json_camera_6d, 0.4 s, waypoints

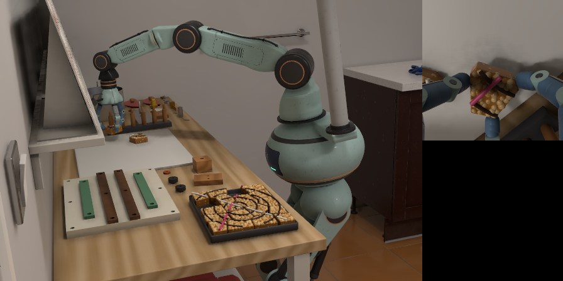R -375 -55 2057, 5 96 28, -50 -22 84, 56, tips 0 -35 147, 32 18 147, -32 18 146. Base. Camera 1418, -6 -96 -28
{"arm": {"position": [-0.375, -0.055, 2.057], "rotation": [-0.865, 0.185, -0.466, -0.498, -0.219, 0.839], "gripper": 0.056, "thumb": [0.000, -0.035, 0.147], "index": [0.032, 0.018, 0.147], "middle": [-0.032, 0.018, 0.146]}, "base": [0.000, 0.000, 0.000]}

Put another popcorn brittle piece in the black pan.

{"arm": {"position": [-0.288, -0.038, 1.930], "rotation": [-0.741, 0.231, -0.631, -0.669, -0.176, 0.722], "gripper": 0.041, "thumb": [0.000, -0.032, 0.146], "index": [0.028, 0.016, 0.146], "middle": [-0.027, 0.016, 0.145]}, "base": [0.000, 0.000, 0.000]}
